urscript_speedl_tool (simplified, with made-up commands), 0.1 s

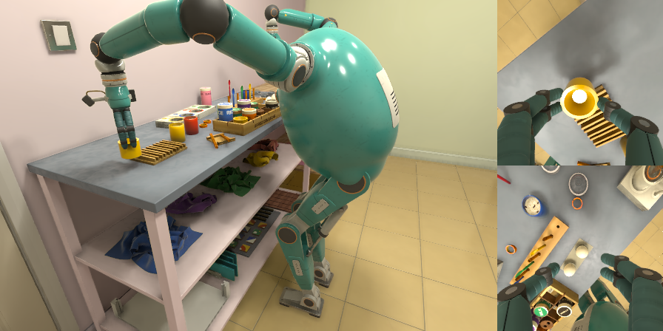R 117 123 1516, 1 100 1, 98 -1 20, 60, tips 0 -39 145, 12 38 147, -12 38 146. L -345 245 737, 0 100 0, -44 0 90, 48, tips 0 33 145, 12 -32 147, -12 -32 147. Base. Camera 1167, -1 41 91, 100 3 0

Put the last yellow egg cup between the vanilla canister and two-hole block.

right: speedl(in_tool([0.000, 0.000, 0.000, 0.00, 0.00, 0.00]), a=5)
right: rq_move(132)
right: set_thumb([0.000, 0.000, 0.000])
right: set_index([0.000, 0.000, 0.000])
right: set_middle([0.000, 0.000, 0.000])
left: speedl(in_tool([-0.200, 0.091, -0.086, -0.01, 0.04, 0.04]), a=5)
left: rq_move(188)
left: set_thumb([0.000, 0.000, 0.000])
left: set_index([0.000, 0.000, 0.000])
left: set_middle([0.000, 0.000, 0.000])
set_base([0.000, 0.000, 0.00])
